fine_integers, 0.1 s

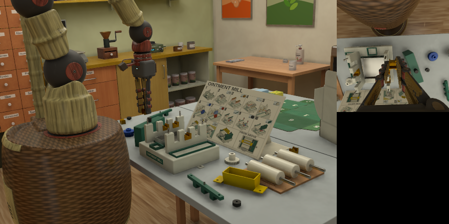R 322 69 892, 0 1 -100, -9 100 1, 19. Base. Camera -219 -1152 1254, 44 85 -28, 88 -47 -6
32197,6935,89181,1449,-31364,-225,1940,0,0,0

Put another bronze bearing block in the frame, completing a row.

33970,4907,87517,1449,-31425,22,856,8,-4,-1
